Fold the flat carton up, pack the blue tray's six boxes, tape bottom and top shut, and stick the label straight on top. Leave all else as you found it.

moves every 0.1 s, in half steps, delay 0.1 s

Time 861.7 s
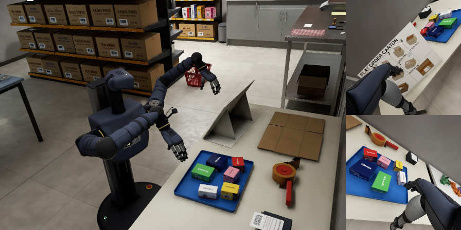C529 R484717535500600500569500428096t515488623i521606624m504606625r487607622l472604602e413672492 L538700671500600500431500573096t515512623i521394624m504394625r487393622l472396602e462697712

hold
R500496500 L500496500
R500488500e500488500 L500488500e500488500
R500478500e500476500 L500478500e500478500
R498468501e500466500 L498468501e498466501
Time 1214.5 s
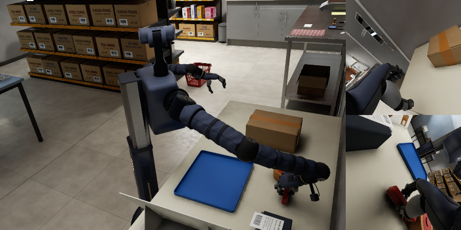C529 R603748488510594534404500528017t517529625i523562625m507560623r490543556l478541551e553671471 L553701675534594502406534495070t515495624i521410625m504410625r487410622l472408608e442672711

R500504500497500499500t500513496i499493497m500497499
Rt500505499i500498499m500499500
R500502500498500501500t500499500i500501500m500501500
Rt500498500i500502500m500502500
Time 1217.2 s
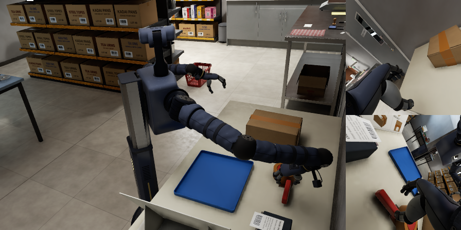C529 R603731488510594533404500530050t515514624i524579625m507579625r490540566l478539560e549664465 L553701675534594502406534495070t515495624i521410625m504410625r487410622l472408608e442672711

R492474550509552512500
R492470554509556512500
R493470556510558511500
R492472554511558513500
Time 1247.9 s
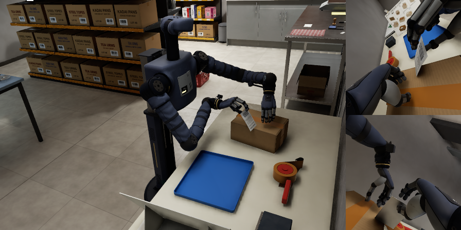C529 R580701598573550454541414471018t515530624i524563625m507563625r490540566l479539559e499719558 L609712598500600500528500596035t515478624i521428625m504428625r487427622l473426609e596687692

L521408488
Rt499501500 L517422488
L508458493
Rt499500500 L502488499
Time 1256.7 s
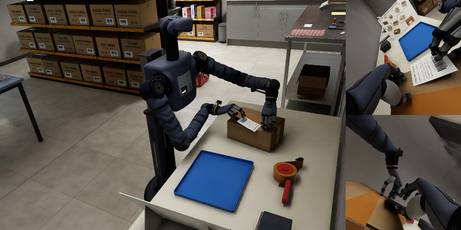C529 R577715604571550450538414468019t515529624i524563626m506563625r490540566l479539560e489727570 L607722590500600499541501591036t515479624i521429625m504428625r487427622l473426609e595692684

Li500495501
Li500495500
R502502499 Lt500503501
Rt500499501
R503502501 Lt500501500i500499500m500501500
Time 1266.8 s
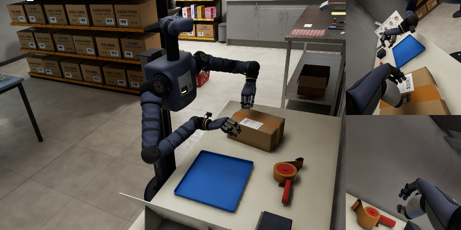C529 R559702547574552457542414470018t516530624i524563626m506563625r490540566l479539560e454704520 L585704620500600500543500590035t515478624i521428625m504428625r487427622l473426609e589681715

L438528580505520507500
L436528583505520507500
L438528582505520507500
L441530577505518507500
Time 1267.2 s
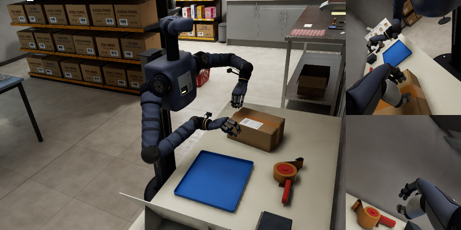C529 R559702548574552457542414470018t516530624i524563626m506563625r490540566l479539560e454704520 L571710638496600503556499583035t515478624i521428625m504428625r487427622l473426609e579664735

L450544563505514507500
L464562547502512506500
L482578526501508504500
L498584507
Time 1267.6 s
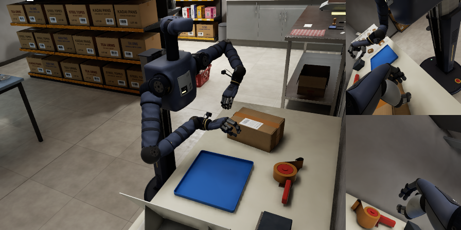C529 R558702547574552457542414470018t516530624i524563626m506563625r490540566l479539560e454704519 L561721651493600506565500576035t515478624i521428625m504428625r487427622l473426609e575652739

L507582495
R499498498 L511570490
R497492491500498500500 L519542482
R493484479499496498500 L527514480
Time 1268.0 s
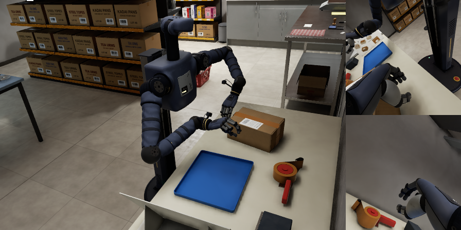C529 R558702547574552457543415470018t516530624i524563626m506563625r490540566l479539560e453703519 L563738650492599507565500576035t515478624i521428625m504428625r487427622l473426609e576668736

R490474472499496498500 L529500479
R490470465498494501500 L525498480
R489468464498494501500 L525498482
R489468464500494500500 L524498483
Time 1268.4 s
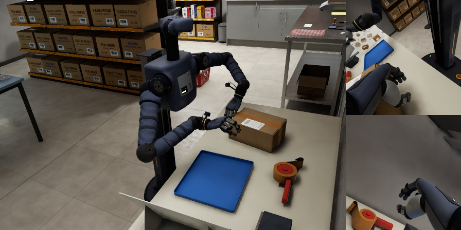C529 R556696541575551459543414473018t516530624i524563626m506563625r490540566l479539560e447695514 L569738646492599507565500576035t515478624i521428625m504428625r487427622l473426609e577674733

R489468464500494500500 L524500483
R487468464498494501500 L524500483l499500500e509516484
R487470464497494499500 L524498483
R488470462499494498500 L524498483
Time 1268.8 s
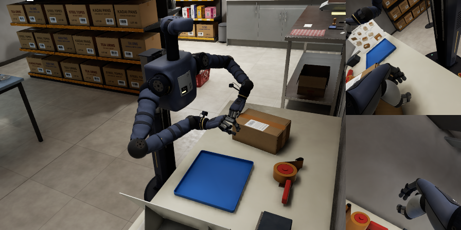C529 R554689533577551462545414476018t516530624i524563626m506563625r490540566l479539560e439684510 L574738642492599507565500576036t515478624i521428625m504428625r487427622l473426609e579678730

R488468462500494500500 L522500484
R489468464498494501500 L524500483l498500499
R490468465498494501500 L524500483
R489468464500494500500 L524500483
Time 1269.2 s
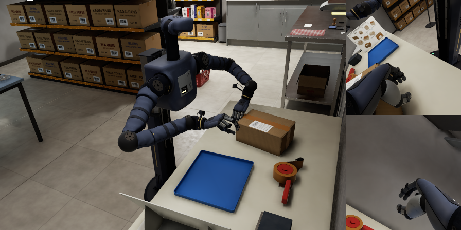C529 R552683526579550465546414478018t516530624i524563626m506563625r490540566l479539560e432676508 L578738639492599507565500576036t515478624i521428625m504428625r487427622l473426609e580682727

R488470462500494500500 L524500483
R490472465 L522498484
R493480479499498498500 L514498491l500500501
hold
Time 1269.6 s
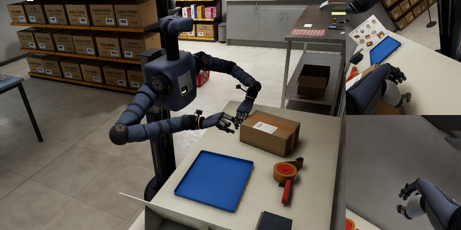C529 R549676518580550468546414480018t516530624i524563626m506563625r490540566l479539560e424665509 L583738635492599507565500576036t515478624i521428625m504428625r487427622l472426608e582686722

hold
L500500500
hold
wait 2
L498500501
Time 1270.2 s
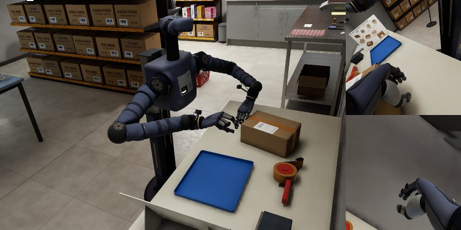C529 R549676518581550468546413481018t516530624i524563626m506563625r490540566l479539560e424665509 L583738635492599507565500576036t515478624i521428625m504428625r487427622l472426609e582686722

hold
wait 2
R496486484498496501500 L511500494l501500500
R492476471498494501500 L516498490
R492482477 L496486506
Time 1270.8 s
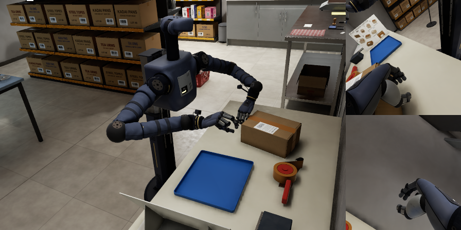C529 R549673515581550469547413483018t516530624i524563626m506563625r490540566l479539560e422662509 L585738634492599507565500576036t515478624i521428625m504428625r487427622l473426609e582686721

L473468527l499500500
L476436532
L489408527
R500500500 L500396523500498500500
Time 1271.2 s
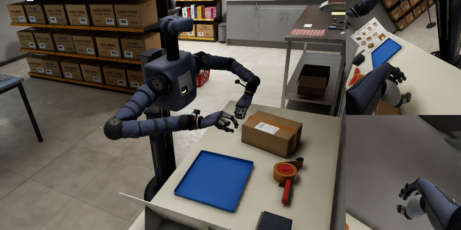C529 R548672514581550470547413483018t516530624i524563626m506563625r490540566l479539560e421661510 L581725640493600507565500576036t515478624i521428625m504428625r487427622l472426609e581677728

L506396517498494501500
L515406507496482501500
L525422499494472500500
L531442491491466499500
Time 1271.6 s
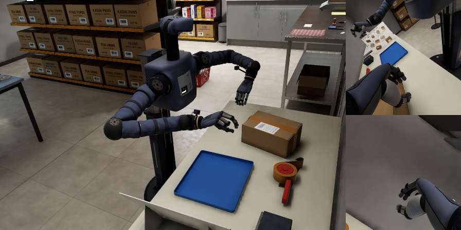C529 R548672514581550470547413483018t516530624i524563626m506563625r490540566l479539560e421661510 L583707642492600504558501582036t515478624i521428625m504428625r487427622l472426609e581667732

L531458487490462497500
L529468485490462497500
L528472483489464498500
L530474483489464498500
